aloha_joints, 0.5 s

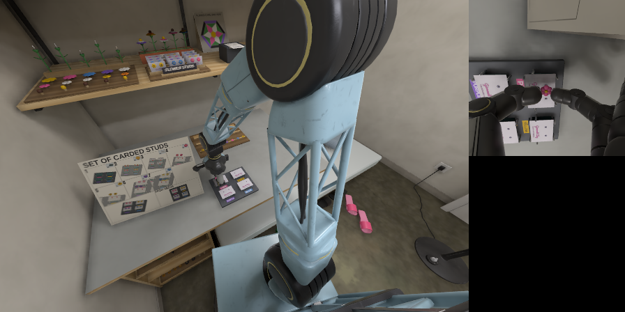R joints -19 14 3 131 -3 32 11, 506 171 829, 6 1 -100, 97 22 6, 12, tips 0 -19 158, 30 118 163, 0 15 160, -30 113 165. Torso joints 344. Base. Camera 18 186 1496, 67 -15 -72, -22 -98 0
[-0.327, 0.242, 0.050, 2.290, -0.047, 0.550, 0.194, 0.08, 0.000, -0.019, 0.158, 0.030, 0.118, 0.163, 0.000, 0.015, 0.160, -0.030, 0.113, 0.165, 0.344, 0.000, 0.000, 0.000]

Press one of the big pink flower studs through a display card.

[-0.318, 0.250, 0.057, 2.290, -0.045, 0.543, 0.163, 0.00, 0.000, -0.018, 0.157, 0.030, 0.117, 0.163, 0.000, 0.012, 0.158, -0.030, 0.113, 0.166, 0.344, 0.000, 0.000, 0.000]
